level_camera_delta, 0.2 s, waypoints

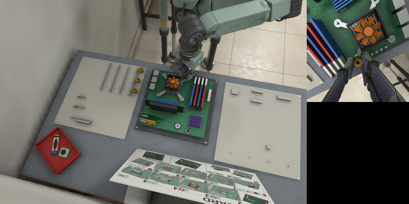R 75 825 507, 0 100 0, -72 0 70, 17. Base. Camera 1681, -6 90 43, 100 7 0

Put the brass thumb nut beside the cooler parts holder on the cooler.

R500505500499502500483 B500500500
